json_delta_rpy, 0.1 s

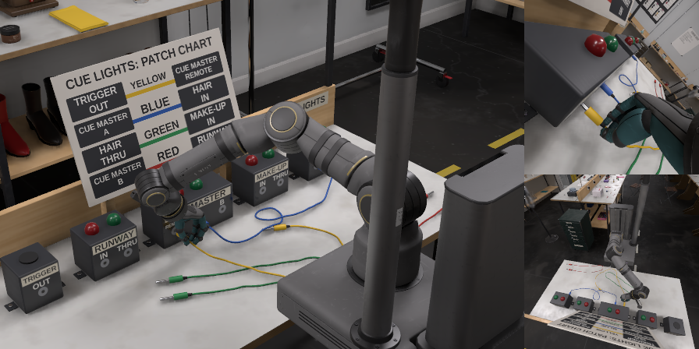R 503 158 44, 4 3 -100, 1 -100 -3, 4, tips 13 32 103, 17 49 105, 3 48 105. Base. Camera -758 1016 1120, 65 -56 -51, -65 -76 0

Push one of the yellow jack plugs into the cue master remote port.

{"arm": {"grip": 0.00, "thumb": {"thumb_x": 0.6, "thumb_y": 1.9, "thumb_z": -0.8}, "middle": {"middle_x": 0.0, "middle_y": -0.9, "middle_z": -0.3}}}
